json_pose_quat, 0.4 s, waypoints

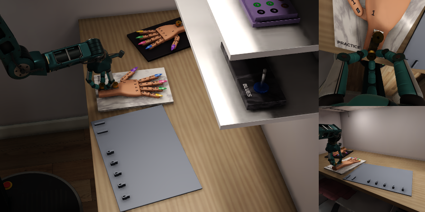R 414 176 70, 1 -1 -100, -22 -98 1, 24, tips 0 -21 153, 17 10 152, -17 10 153. Base. Camera 401 -1238 1389, 12 69 -72, 99 -16 0
{"arm": {"position": [0.414, 0.176, 0.070], "rotation": [0.003, 0.994, -0.111, 0.004], "gripper": 0.024, "thumb": [0.000, -0.021, 0.153], "index": [0.017, 0.010, 0.152], "middle": [-0.017, 0.010, 0.153]}, "base": [0.000, 0.000, 0.000]}

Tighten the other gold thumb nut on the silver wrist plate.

{"arm": {"position": [0.415, 0.176, 0.074], "rotation": [0.001, 0.952, 0.307, 0.003], "gripper": 0.033, "thumb": [0.000, -0.025, 0.152], "index": [0.021, 0.012, 0.152], "middle": [-0.021, 0.012, 0.153]}}
